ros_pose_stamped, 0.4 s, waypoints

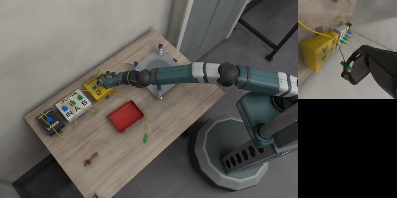R 418 820 118, 82 47 -34, -49 87 4, 1, tips 18 34 107, 19 56 108, 7 45 62. Base. Camera -230 821 1199, 39 -17 -91, -27 -96 6
pose: {position: {x: 0.4178, y: 0.8203, z: 0.1180}, orientation: {x: -0.194, y: 0.795, z: 0.161, w: 0.552}}
gripper: {position: 0.0012}
thumb: {thumb_x: 0.0182, thumb_y: 0.0344, thumb_z: 0.1068}
index: {index_x: 0.0186, index_y: 0.0562, index_z: 0.1076}
middle: {middle_x: 0.0066, middle_y: 0.0452, middle_z: 0.0625}
base: {forward: 0.0000, left: 0.0000, turn_left: 0.000}

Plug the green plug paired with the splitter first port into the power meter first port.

pose: {position: {x: 0.4296, y: 0.8231, z: 0.1036}, orientation: {x: -0.190, y: 0.795, z: 0.159, w: 0.554}}
gripper: {position: 0.0000}
thumb: {thumb_x: 0.0194, thumb_y: 0.0517, thumb_z: 0.0966}
index: {index_x: 0.0221, index_y: 0.0402, index_z: 0.0959}
middle: {middle_x: 0.0066, middle_y: 0.0452, middle_z: 0.0624}
